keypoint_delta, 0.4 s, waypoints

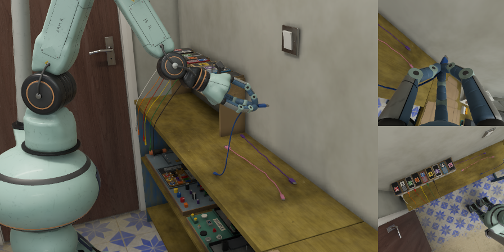R 157 400 1138, 87 49 8, 32 -42 -85, 0, tips 0 -7 148, 6 3 146, -7 5 148. Base. Camera 1460, -2 37 93, 100 5 0

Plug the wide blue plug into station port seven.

R473386495497492533501492536t500508496i493497496m509493495 B500500500
